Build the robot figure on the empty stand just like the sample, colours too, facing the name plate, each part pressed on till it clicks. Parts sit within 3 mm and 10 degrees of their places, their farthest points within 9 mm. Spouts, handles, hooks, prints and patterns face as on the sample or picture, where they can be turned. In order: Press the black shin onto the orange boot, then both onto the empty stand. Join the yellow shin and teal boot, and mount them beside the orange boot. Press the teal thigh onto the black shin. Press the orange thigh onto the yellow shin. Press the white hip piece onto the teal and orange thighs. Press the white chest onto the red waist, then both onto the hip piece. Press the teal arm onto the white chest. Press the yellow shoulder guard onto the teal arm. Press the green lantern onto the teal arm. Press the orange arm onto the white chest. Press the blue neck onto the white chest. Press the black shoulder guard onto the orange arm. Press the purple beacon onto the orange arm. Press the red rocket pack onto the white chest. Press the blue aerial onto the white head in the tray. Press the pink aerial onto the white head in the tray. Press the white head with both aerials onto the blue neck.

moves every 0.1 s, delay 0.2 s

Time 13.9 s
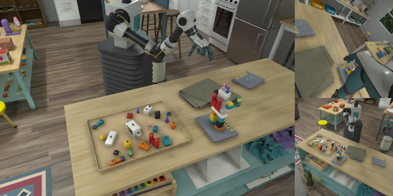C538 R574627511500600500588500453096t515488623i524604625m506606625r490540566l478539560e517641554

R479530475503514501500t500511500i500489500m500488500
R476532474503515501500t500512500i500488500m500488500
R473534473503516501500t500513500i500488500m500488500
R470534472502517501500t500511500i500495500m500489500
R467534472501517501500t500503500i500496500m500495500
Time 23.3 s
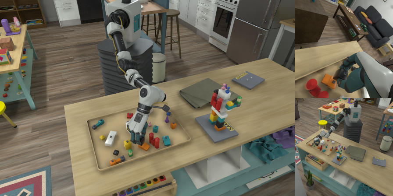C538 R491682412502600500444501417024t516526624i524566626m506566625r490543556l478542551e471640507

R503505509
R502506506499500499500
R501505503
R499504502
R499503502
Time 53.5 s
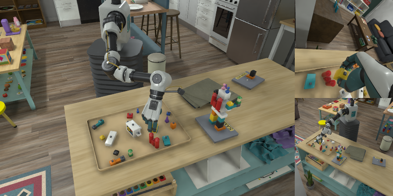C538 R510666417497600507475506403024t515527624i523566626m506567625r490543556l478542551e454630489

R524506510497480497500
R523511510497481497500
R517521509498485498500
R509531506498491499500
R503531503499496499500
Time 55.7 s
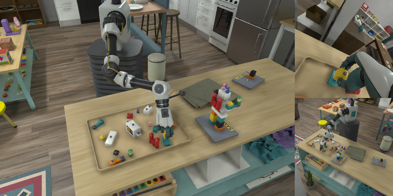C538 R524684423501600501515501401024t515527624i524566625m506567625r490543556l478542551e451638493

R499505502
R500504501
R500504501
R500504502
R499504502
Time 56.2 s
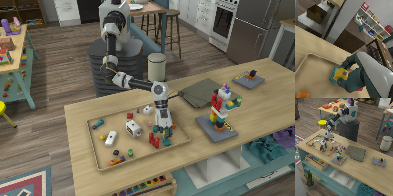C538 R523687424502600501515501401024t515527624i524566626m506567625r490543556l478542551e450640494

R499501501
hold
hold
R499503502
R499506502
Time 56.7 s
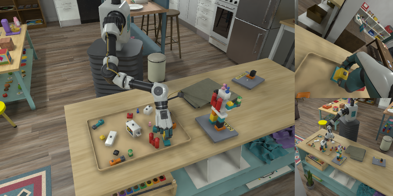C538 R523688424502600501515501401024t515527624i524566626m506566625r490543556l478542551e451641494

R498509502
R498511502
R498512502
R498512503
hold
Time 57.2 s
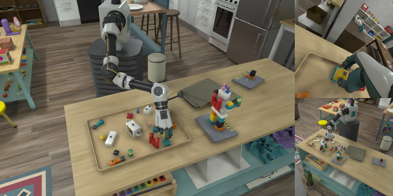C538 R523688424502600500515500401024t515527624i524565625m506566625r490543556l478542551e451641495

hold
R498514503t504533487i498483494m499485494
R498514503t504535486i498482494m499484494
R498514503i498482494
Rt504536486m499483494
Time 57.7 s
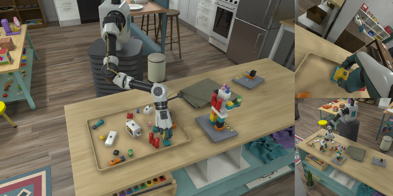C538 R523689424502600500515500401024t515527624i524565625m506566624r490543556l478542551e451642495

hold
Rt504536485
hold
R498512503t504533487i497484494m499485494
R499508502t503530489i497485495m500486495
R499504502t503528490m500487495
R499501502t503527491i498486496m500488496
R499500502i498487496
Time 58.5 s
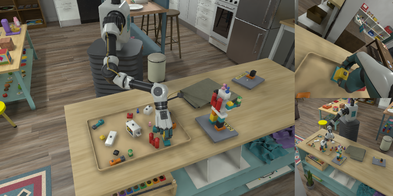C538 R523689424502600501515501401024t515526624i523565625m507566624r490543556l478542551e451641495

R499499502t503526492m499489496
hold
Rt503525492i499487496
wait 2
R499491501
R499482501
R501470501
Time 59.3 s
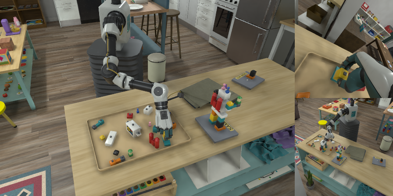C538 R523688424502600501515501401024t515526624i524565625m506566625r490543556l478542551e450640494

R504462502500499501500
R513455503500494501500
R522452503501490501500
R528453504501486500500
R529454506501485500500
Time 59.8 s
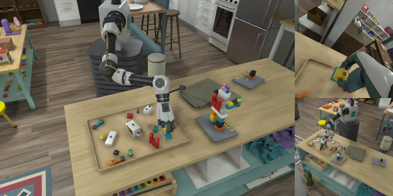C538 R527672424501600501520501402024t515526624i524565625m506566625r490543556l478542551e454634491

R529453508500483500500
R528454509500483500500
R524457509499484499500
R520461509499486499500
R516467508499488499500
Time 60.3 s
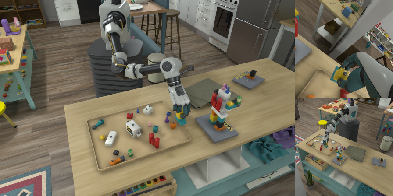C538 R542650427500600503546503411024t515526624i524565625m506566625r490543556l478542551e472631493

R512473507499490499500
R507482505499494499500
hold
hold
hold
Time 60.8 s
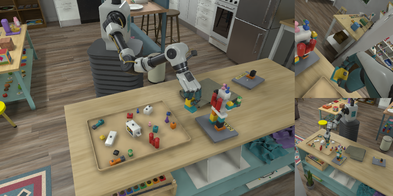C538 R548637430501600501560501420024t515526624i524565625m506566625r490543556l478542551e480627495

hold
hold
R499497502
R499493502e500495500
R499486501e500488501
R498478501e501479502
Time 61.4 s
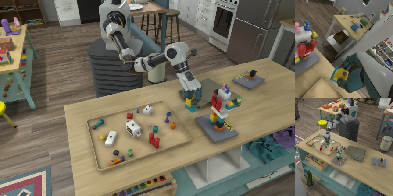C538 R548637430501600501560501420024t515526624i524565625m506566625r490543556l478542551e480627495

R498473502e502475502
R499469502e504472503
R500471502e504472503
R500473502e502473502
R499475501e501474502
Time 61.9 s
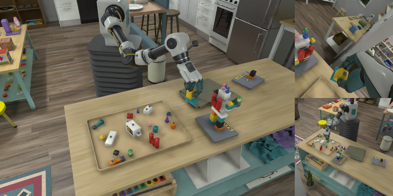C538 R548623430501600501560500420024t515526624i524565625m506566625r490543556l478542551e482615496

R499476501e500475501
R499477502e500476501
R499477502e500476501
R499477502e500476501
R499478501e500476500
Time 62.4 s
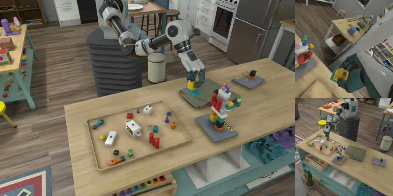C538 R548612430501600501560501420024t515526624i524565625m506566625r490543556l478542551e482603497

R499482501e498479500
R499489502e498487500
hold
hold
hold
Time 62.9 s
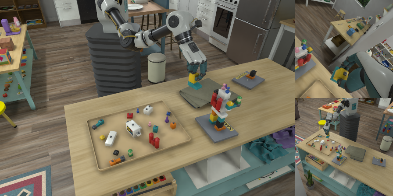C538 R548606430501600501560501420024t515526624i524565625m506566625r490543556l478542551e481595497

hold
hold
hold
B504502503
B511505507
B519508512
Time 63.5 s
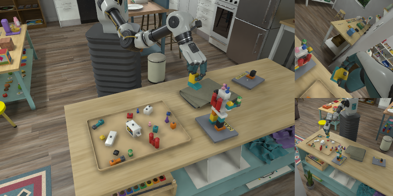C538 R549606430501600501560501420024t515526624i524565625m506566625r490543556l478542551e482595497

B526511517
B532514521
B537516524
B541518526
B544519528
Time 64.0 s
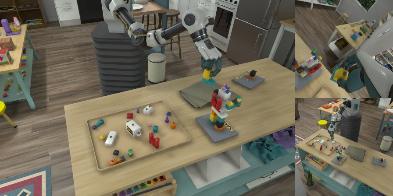C538 R573606440501600502565501424024t515526624i524565625m506566625r490543556l478542551e505595505

R499498501 B545520530
B545520530
B545520530
B542519528
B539517526
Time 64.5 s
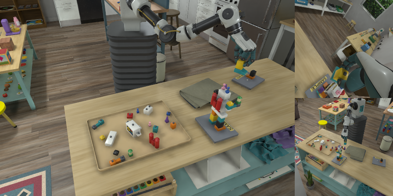C538 R616606462501600502572501431024t515526624i524565625m506566625r490543556l478542551e542595519

B534515522
B528512518
B523510515
B516507511
B508503506
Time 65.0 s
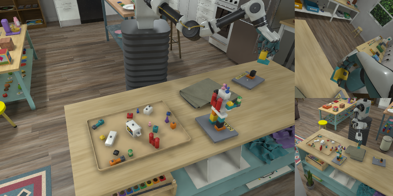C538 R648606483500600501578501438024t515526624i524565625m506566625r490543556l478542551e567595532

B504501502
B506501503
B513502507
B520502512
B528504516
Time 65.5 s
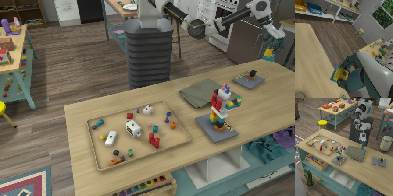C538 R654605487501600502579500439024t515526624i524565625m506566625r490543556l478542551e574595535

Rt503524493i498488497 B533505519
B537506521
B541506524
B544507526
B546507527
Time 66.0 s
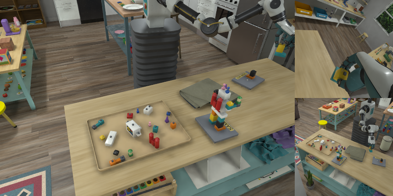C538 R685606506500600502584501446024t516526625i524565626m506566625r490543556l478542551e599595546

B545507526
B546507527
B544507526
B541507524
B537506521
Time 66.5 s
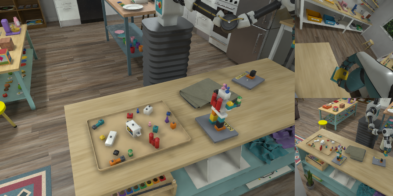C538 R718606529500600502589501454024t516526625i524565626m506566625r490543556l478542551e632595563

B532505519
B526503516
B520502512
B514502508
hold
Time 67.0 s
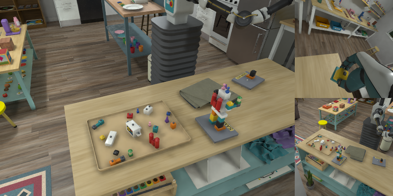C538 R744606551500600502592501460024t516526625i524565626m506566625r490543556l478542551e651595576

hold
hold
Rt501524492
hold
hold
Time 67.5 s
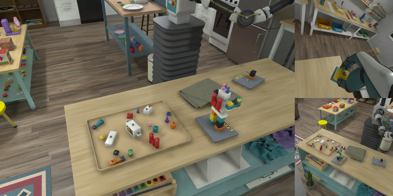C538 R745605552500600502592500461024t516526625i524565626m506566625r490543556l478542551e653595577

hold
hold
hold
hold
hold
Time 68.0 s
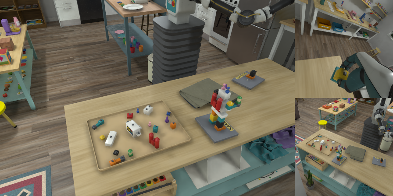C538 R746606553500600502592501461024t515526624i524565626m506566625r490543556l478542551e654595578

hold
hold
R493507502499493504500
R488516503497487507500
R485521503496483509500
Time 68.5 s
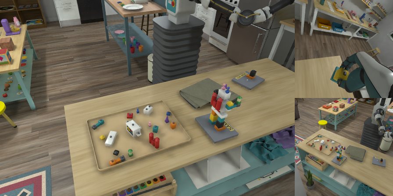C538 R744608553497600501594503466024t515526624i524565626m506566625r490543556l478542551e653595577

R484521503496483509500
R484520502497483510500
R484520502497483509500
R484519503497482509500
R484518503498482508500
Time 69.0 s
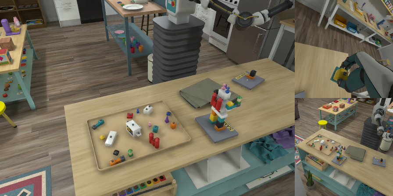C538 R738618554483598492598516492024t515526624i524565626m506566625r490543556l478542551e650598574

R484517502499482508500
R483517501498482508500
R483517502498482507500
R483516502499482507500
R483515502500481507500
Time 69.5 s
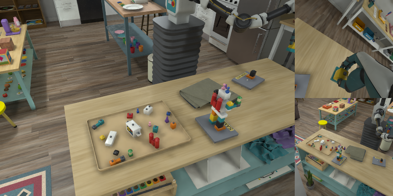C538 R730628554474595482593530522024t515526624i524565626m506566625r490543556l478542551e646600571

R483515502500481507500
R483514502500482506500
R482514501501482506500
R482513501501482506500
R482513501502481505500
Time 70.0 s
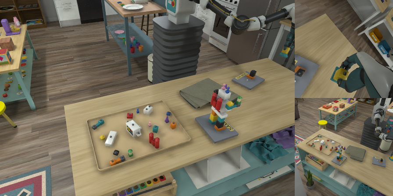C538 R722636554470591472577540550024t515526624i524565626m506566625r490543556l478542551e643601568

R483513502502481505500
R483512501502481505500
R483512502503481505500
R482511502504481504500
R482511502504482504500
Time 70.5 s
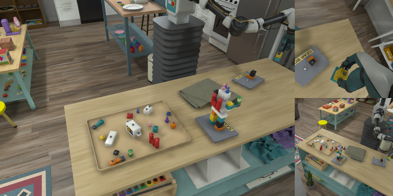C538 R714644554473590466552544573024t515526624i524565626m506566625r490543556l478542551e640602565

R482511501504482504500
R482511502505481504500
R483510502505481503500
R482509502506482503500
R482509502506482503500
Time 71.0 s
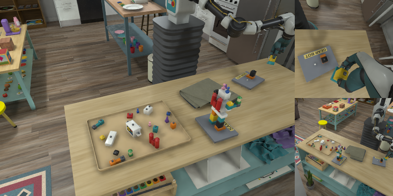C538 R706650555479591465522540589024t515526624i524565626m506566625r490543556l478542551e636603562

R482509503507482503500
R483509503507482502500
R482508503507482502500
R482508503508482501500
R482508504509483501500
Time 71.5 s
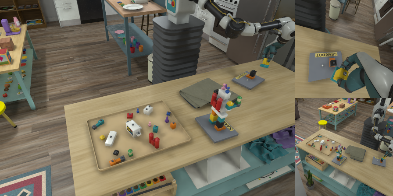C538 R698656556485594470491529595024t515526624i524565626m506566625r490543556l478542551e632603559

R482507504509483501500
R482507504509483501500
R482507504510483501500
R482507505511484500500
R482508505511484500500
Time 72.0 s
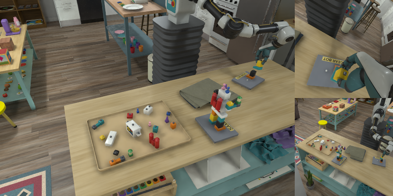C538 R690661558492598482462514591024t515526624i524565626m506566625r490543556l478542551e629602556

R482510505511484499500
R483514505511485498500
R487524504507491497500
R493533502503497496500
R497531502
